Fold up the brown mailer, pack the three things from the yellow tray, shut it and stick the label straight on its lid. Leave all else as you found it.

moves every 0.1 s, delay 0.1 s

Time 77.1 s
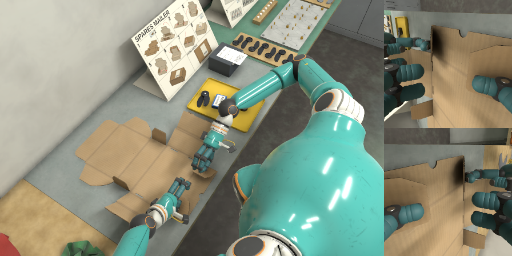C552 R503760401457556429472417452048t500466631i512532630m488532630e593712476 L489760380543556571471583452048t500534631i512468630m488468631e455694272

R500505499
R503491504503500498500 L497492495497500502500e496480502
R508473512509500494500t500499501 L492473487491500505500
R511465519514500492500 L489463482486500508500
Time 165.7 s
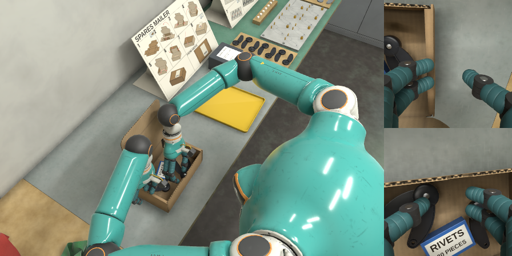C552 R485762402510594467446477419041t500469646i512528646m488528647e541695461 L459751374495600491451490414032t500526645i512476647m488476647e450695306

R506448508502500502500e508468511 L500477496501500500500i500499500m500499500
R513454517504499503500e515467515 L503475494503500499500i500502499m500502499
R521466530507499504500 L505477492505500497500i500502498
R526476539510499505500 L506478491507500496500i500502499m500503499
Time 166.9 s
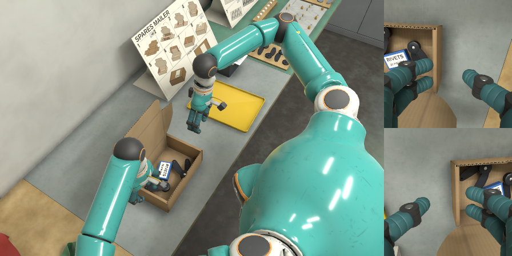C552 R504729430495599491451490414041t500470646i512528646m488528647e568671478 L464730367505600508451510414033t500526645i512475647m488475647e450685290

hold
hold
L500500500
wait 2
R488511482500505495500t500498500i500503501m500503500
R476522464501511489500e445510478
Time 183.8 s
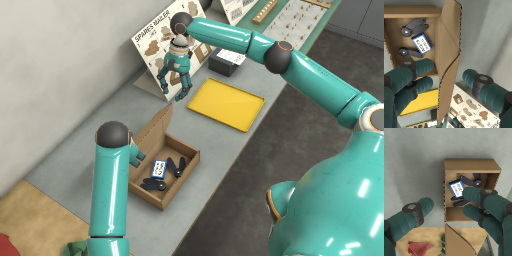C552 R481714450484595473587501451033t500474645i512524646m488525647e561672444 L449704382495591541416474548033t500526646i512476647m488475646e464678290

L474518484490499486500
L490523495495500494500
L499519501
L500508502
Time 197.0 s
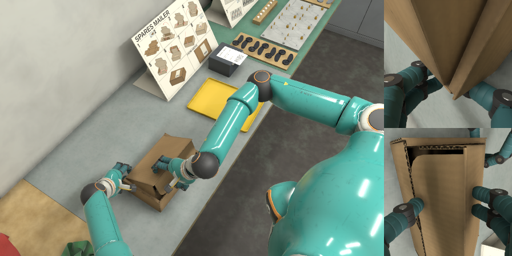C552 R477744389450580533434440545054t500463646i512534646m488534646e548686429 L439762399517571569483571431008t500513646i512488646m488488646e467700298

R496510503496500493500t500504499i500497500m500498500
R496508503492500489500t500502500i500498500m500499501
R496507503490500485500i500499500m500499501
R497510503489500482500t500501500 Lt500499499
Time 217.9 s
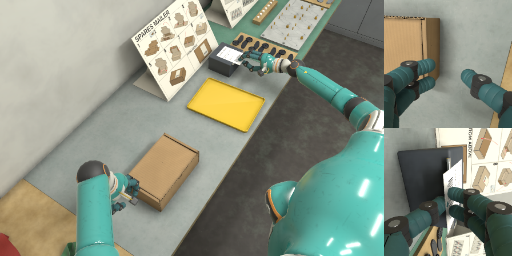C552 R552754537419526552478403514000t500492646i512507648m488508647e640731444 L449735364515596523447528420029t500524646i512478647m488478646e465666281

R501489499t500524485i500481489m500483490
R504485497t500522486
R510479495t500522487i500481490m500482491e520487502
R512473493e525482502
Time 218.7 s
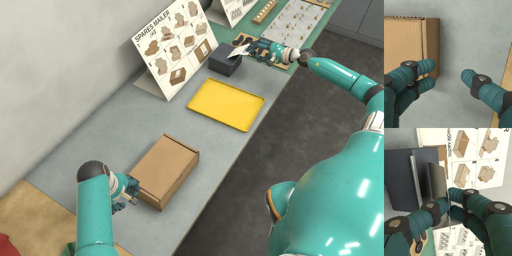C552 R558736534419526552478403514000t500495644i512506646m488506646e655717447 L449735364515596523447528420029t500524646i512478647m488478646e465667281

Re500501500
hold
hold
Re502489503
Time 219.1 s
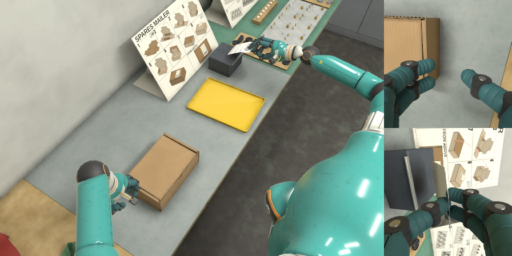C552 R559734533418526552478403514000t500495644i512506646m488506646e657716447 L449735364515596523447528420029t500524646i512478647m488478646e465667281

Re504479507
Re504478507
Re502483506
Re501485505
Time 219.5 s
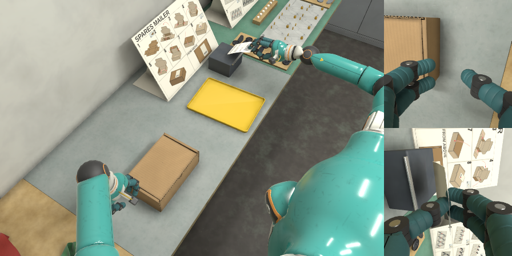C552 R559734533419526552478403514000t500495644i512506646m488506646e658709449 L449735364515596523447528420029t500524646i512478647m488478646e465667281

Re501486504
hold
Re500491503
hold
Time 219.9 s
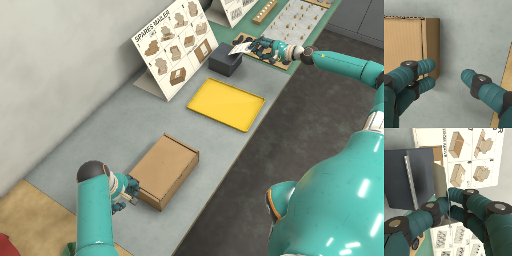C552 R559734533419526552478403514000t500495644i512506646m488506646e658704451 L449735364515596523447528420029t500524646i512478647m488478646e465666281

Re499492503
hold
Re499494502
hold
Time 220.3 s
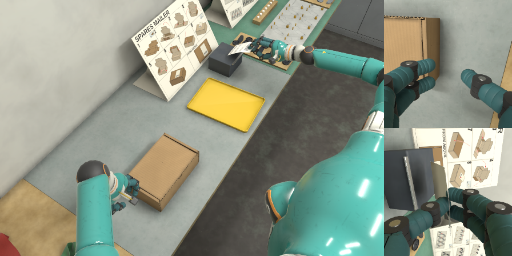C552 R559734533419526552478403514000t500495644i512506646m488506646e658701452 L449734364515596523447528420029t500524646i512478647m488478646e465666281

Re500492502
Ri500480489
hold
Re499494502
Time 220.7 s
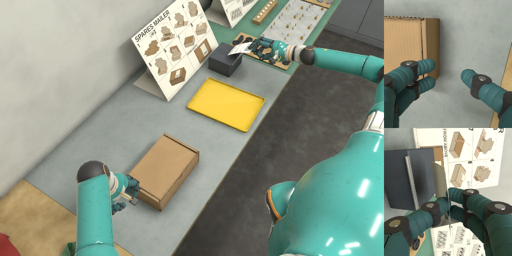C552 R559734533419526552478403514000t500495644i512506646m488506646e658698452 L449735364515596523447528420029t500524646i512478647m488478646e465667281

hold
Re498494502
R498497497 L500500501
R492488486 L500501504
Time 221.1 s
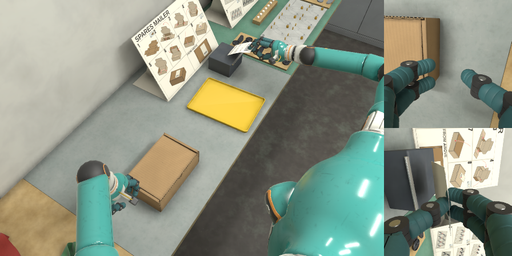C552 R559734533419526552478403514000t500495644i512506646m488506646e658696453 L449735364515596523447528420029t500524646i512478647m488478646e465666281

R485485473 L500503506
R477487463499500500500 L498501507
R474495457499500499500e505521493 L498501508501500500500
R473500454e501530492 L499502509
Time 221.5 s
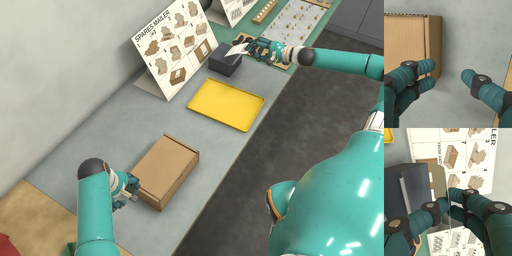C552 R553729523419526552478404515000t500495644i512506646m488506646e661696451 L449735366515596523447528420029t500524646i512478647m488478646e465667284

R473501454 L499501508501500499500
R472498454500500500500 L499499508
R472501454 L500503508
R471500454 L499502508
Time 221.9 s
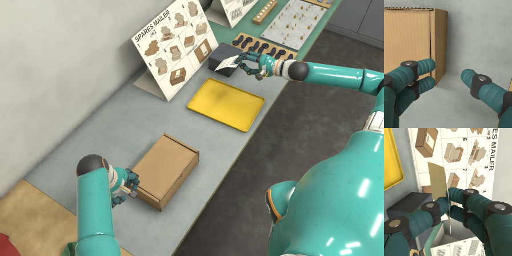C552 R541730503419528552477404515000t500495644i512506646m488506646e659709448 L449735370516596524447529420029t500524646i512478647m488478646e465668287

R472501454499500499500 L498501508501500500500
R472501454 L499501508
R472500454e472525498 L499501508
R472501453 L499502508501500499500
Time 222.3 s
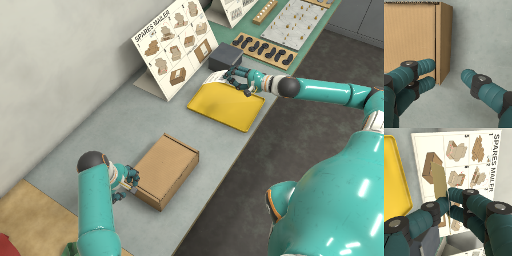C552 R529730483420529552476404516000t500495644i512506646m488506646e650723446 L448736373516595525447530420029t500524646i512478647m488478646e465669290

R472501453499500499500 L499502508
R472501453 L499502508
R472500454 L499501508
R472501454499500499500e456522488 L499501508
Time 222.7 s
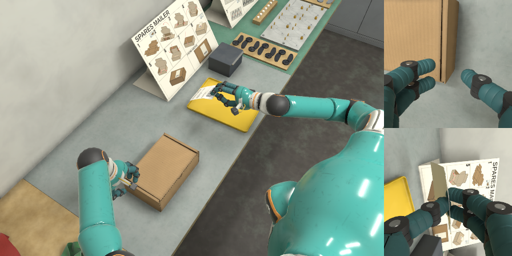C552 R517730463420530552475405517000t500495644i512506646m488506646e635735443 L448737377517595526448531421029t500524646i512478647m488478646e464671293

R473501454e455518487 L499501508501500500500
R472501453 L499502508
R472501453500500499500 L499502507501500499500
R472500454t500521488 L499501507
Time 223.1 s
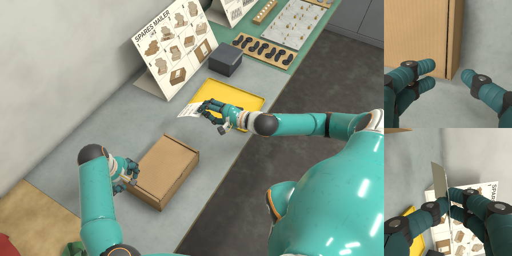C552 R506731443420531552474405518000t500495644i512506646m488506646e615744437 L447737380518595527448532421029t500524646i512478647m488478646e465672296

R473501454499500499500e456508476 L499502508
R473501454e457505475 L499502509
R473501454499500499500e458504472 L499501508501500500500
R472501453e460502469 L499501507
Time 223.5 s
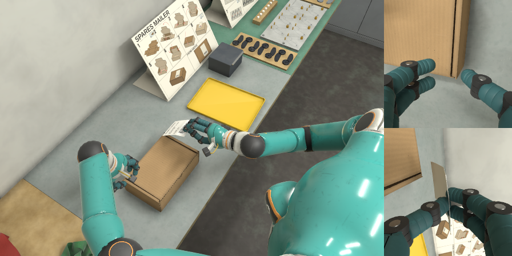C552 R494731423421533552473405518000t500495644i512506646m488506646e596748426 L447738384518594527448533421029t500524646i512478647m488478646e465673300

R473500455e464499470 L499501507
R479500464e473497476 L500501507
R486501476499499499500 L500501505500500499500
R493500488
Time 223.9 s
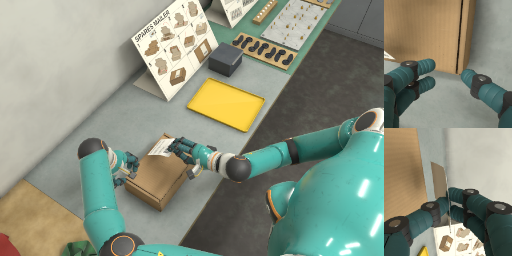C552 R483732404422534552472406519000t500495644i512506646m488506646e581748413 L446738387518594528448534421029t500524646i512478647m488478646e465674303

hold
R500501500500500500500
R500500500
hold
hold
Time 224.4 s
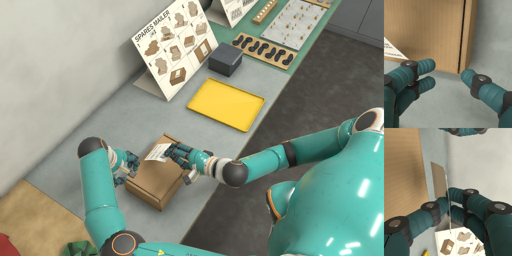C552 R481732401421534551471406519000t500495644i512506646m488506646e579748411 L446738387519594528448534422029t500524646i512478647m488478646e465674304

L499500500
hold
hold
R500502501 L502500502
R500512502 L510502514499500501500
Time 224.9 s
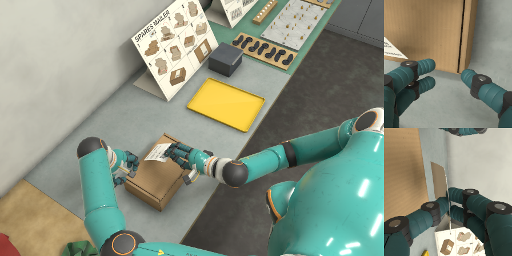C552 R481732401421534551471406519000t500495644i512506646m488506646e578748411 L446738387519594528448534421029t500524646i512478647m488478646e465674304

R500522502 L519504528497500502500
R501524501t500520488i500479488 L524505535496500503500e509497533
R501520500 L525504535496499503500e511496535
R502517499499500499500 L525505534496500503500e514499536
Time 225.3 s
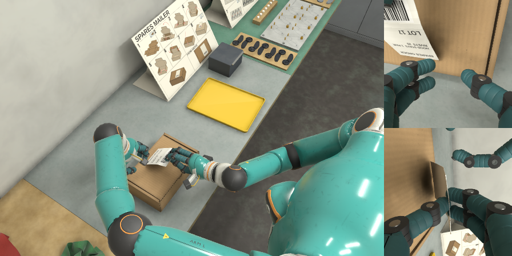C552 R481740402421535551471406519000t500495644i512506646m488506646e582750411 L454740399516596524447529420029t500524646i512478647m488478646e468674313

R502513498498500497500 L523507531495500504500e517501538
R503513498497500495500 L518513522492500505500
R503512498496500494500 L513516512490500507500
R502511498496500494500 L507516504491500507500
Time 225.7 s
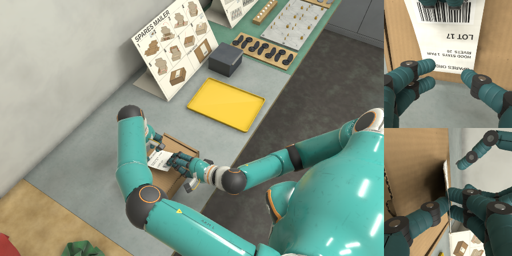C552 R482746401423540550467408522000t500495644i512506646m488506646e584751410 L462744410510598514446517418029t500524646i512478647m488478646e475674329

R501508499496500494500 L504511501493500505500
R500505499497500495500 L502510500495500503500
R500503500498500496500 L502512500496500503500
R500501500 L501511500
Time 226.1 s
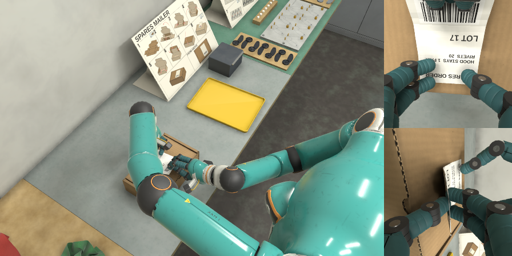C552 R483750400427548548460412527000t500495644i512506646m488506646e584751408 L464749410503600504445505416029t500524646i512478647m488478646e479676337

R500500500499500499500 L500509500
L500512500
L501514500
hold
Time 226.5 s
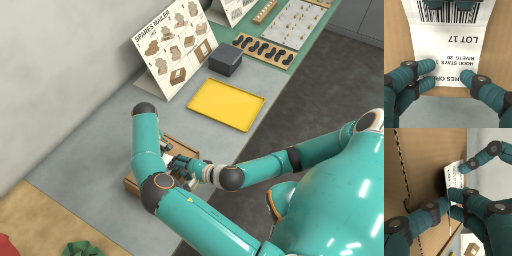C552 R483750400428550548458413528000t500495644i512506646m488506646e583751408 L464751410501600503446503416027t500522644i512478647m488478646e481677338

Lt500500501i500502500m500501500
Lt500497500i500504499m500504499
Lt500493499i500507498m500507499
Rt500501500i500500498m500502499 Lt500492499i500507498
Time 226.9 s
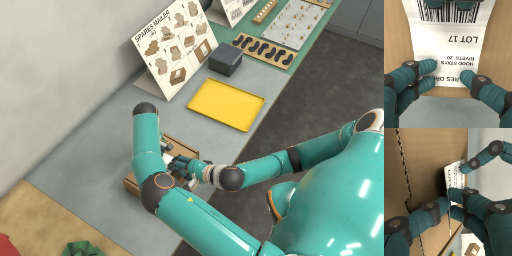C552 R483750400428550547458413528000t500495644i512506646m488506646e583751408 L464751410500600503446502416025t500522644i512480646m488479646e481677338

Rt500501500i500508499m500508499 Lt500493499i500504499m500505499
Rt500501500 Lt500495500i500501500
Ri500508499m500508499 L502512502t500499501i500498501m500500501
Rt500499500i500511501m500511501 Lt500501502i500496501m500498501
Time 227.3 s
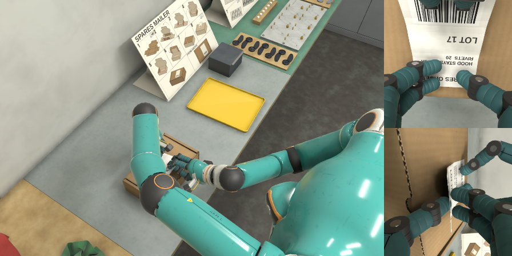C552 R483750400428550547458413528000t500495644i512512645m488513645e583751408 L463751410500600503446502416017t500518642i512485645m488483645e480677338

Ri500513502m500513502 Lt500502502i500496501m500497501
Ri500514502m500513502 L502512501500501498500i500496501
Ri500512501m500511501 Lt500503502m500496501
Li500496501
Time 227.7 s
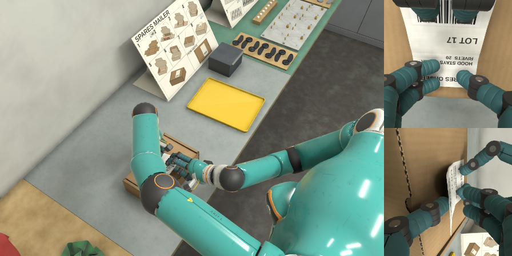C552 R483750400428550547458413528016t500494644i512527647m488527647e583751408 L463751410500600502446502416018t500518643i512483645m488483645e480677338

Lt500504503m500495502
Ri500501500
hold
hold
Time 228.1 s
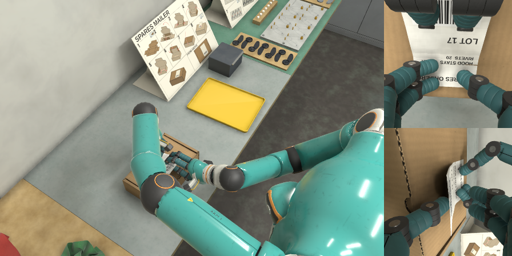C552 R483750400428550547458413528021t500494644i512532647m488532647e583751408 L463751410500600503446502416020t500518643i512481645m488483645e481677338

hold
hold
R498501502
R498501503
hold
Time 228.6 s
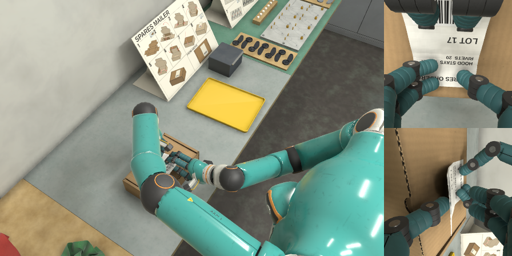C552 R483750400428550547458413528021t500494644i512532647m488532647e583751408 L463751410500600502446502416020t500518643i512481646m488482645e481677338

hold
hold
R500501501
R501501500
